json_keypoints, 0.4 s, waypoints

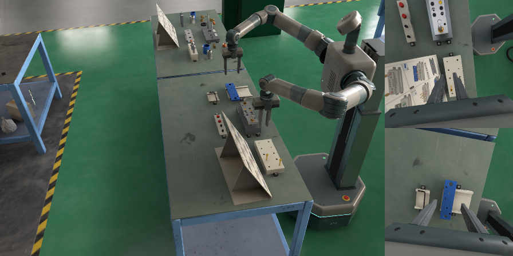R 635 -361 164, 0 0 -100, -100 -6 0, 76. L 573 260 194, 0 -1 -100, -100 -4 0, 26. Base. Camera 1010 1671 1360, -3 -78 -63, -100 8 -5
{"right": {"points": [635.1, -360.7, 283.8, 683.2, -357.8, 163.8, 587.1, -363.5, 163.7]}, "left": {"points": [572.4, 260.9, 314.3, 549.9, 259.2, 194.2, 595.7, 261.0, 194.4]}, "base": [0.0, 0.0, 0.000]}

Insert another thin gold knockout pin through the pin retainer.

{"right": {"points": [635.1, -359.9, 283.8, 683.2, -357.3, 163.8, 587.1, -363.0, 163.8]}, "left": {"points": [570.5, 364.7, 258.3, 547.4, 363.8, 138.3, 593.7, 365.7, 138.3]}, "base": [0.0, -0.1, 0.000]}
